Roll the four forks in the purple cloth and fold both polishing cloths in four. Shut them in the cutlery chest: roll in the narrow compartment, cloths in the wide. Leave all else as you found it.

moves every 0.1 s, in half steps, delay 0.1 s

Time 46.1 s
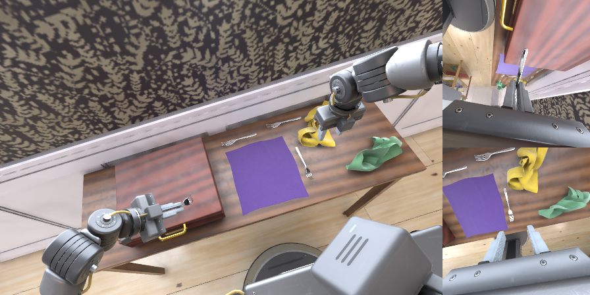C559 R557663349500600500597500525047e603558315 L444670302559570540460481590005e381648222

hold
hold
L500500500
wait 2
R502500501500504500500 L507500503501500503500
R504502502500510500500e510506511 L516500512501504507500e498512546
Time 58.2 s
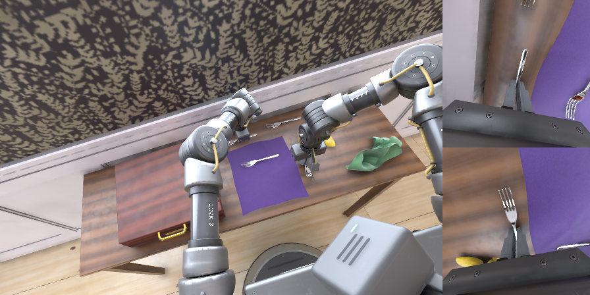C559 R548721355500600500403500477005e597615357 L488721387497600510528510405005e469630326

R508460502500524500500 L503460490
R513448502500534500500 L502448486
R513452500500536500500 L504454482
R513462504500534500500 L508468479
R514474507500534500500 L513482477498500499500
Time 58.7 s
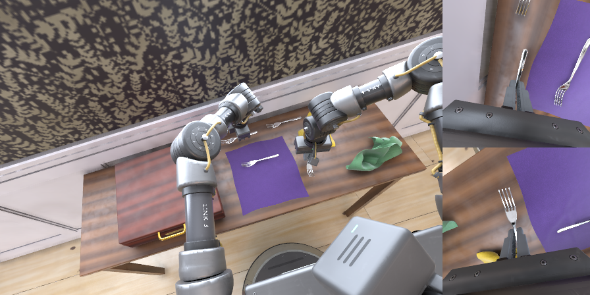C559 R551711356500600500400499503005e603608355 L489711384497599510528510405005e465621325

R516480508500534500500 L518490476496502498500
R517484506498532499500 L523492471494502499500
R517486506498532499500e514488493 L529494467494502499500
R516488508500534500500 L532494466494502499500
R515488510500534500500 L532496466494502499500
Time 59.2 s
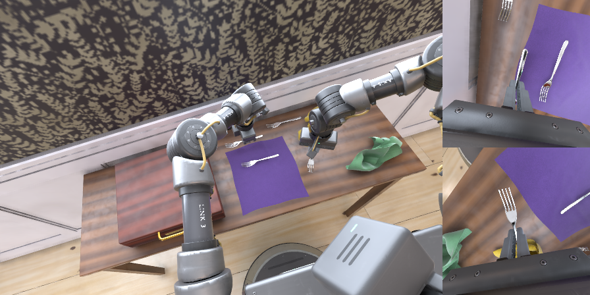C559 R555707358500600500405500532005e608606354 L495710377498600506527506404005e464619324

R514490509500532500500 L531496468494502499500
R512492508501532498500 L528498469
R508494506501532498500 L525498470498502499500
R505494507500532500500 L523502471
R504494506500530500500 L520506472
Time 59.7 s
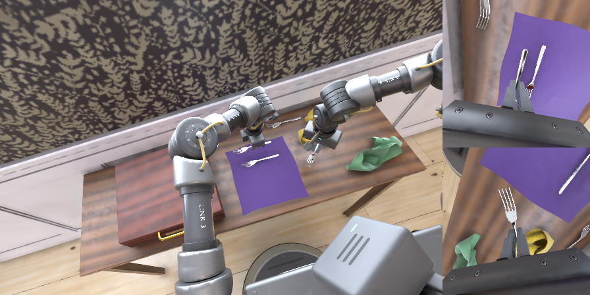C559 R557705360500600500418500557005e611606354 L502709369499600503525504403005e465617324

R504494506500532500500 L520512472498500499500
R503496508500532500500 L520514472
R501498507500532500500 L517516473
R501498507500530500500 L516518476
R499496506500530500500 L511518481
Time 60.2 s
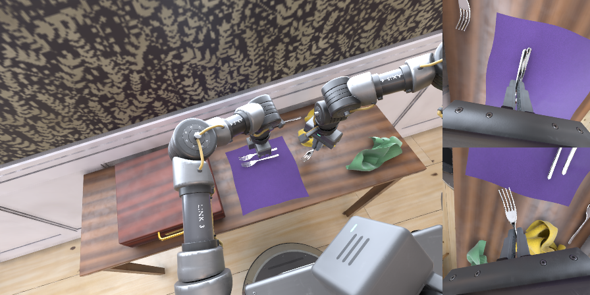C559 R558704362500600500437500577005e612607354 L507713363499600503525503403005e464619324

R499498506500530500500e501496498 L509518486
R498498504500530500500 L503518493
R498498504500532500500 L501518498
R498500504500532500500 L500516500
R500502504500530500500 L500514500
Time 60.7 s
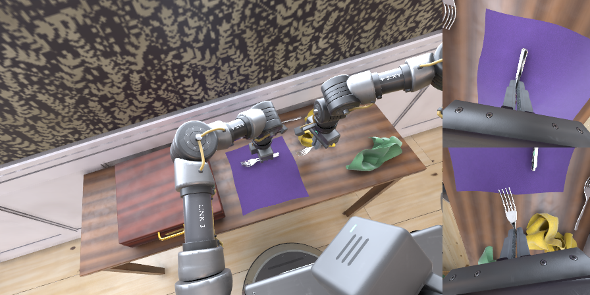C559 R558704363500600500460500592005e612607354 L508717361499600502525503403005e464623325

R500500504500526500500 L500512500
R499498502500522500500 L500510500
R499498502500514500500
R500500500 L498502499
R500500500
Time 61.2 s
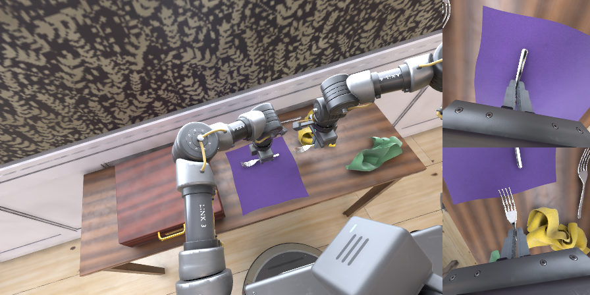C559 R558704364500600500475500597005e612608354 L508719361499600503525503403005e465624325

hold
L500500500
L500500500500500500515
hold
hold
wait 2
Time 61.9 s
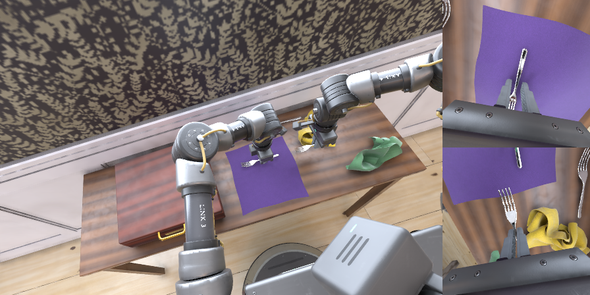C559 R558704364500600500475500597005e612608354 L508719361499600503525503403020e465624325

hold
L500480500
L500460500
L500446500
L501448498
L499452497500498500500
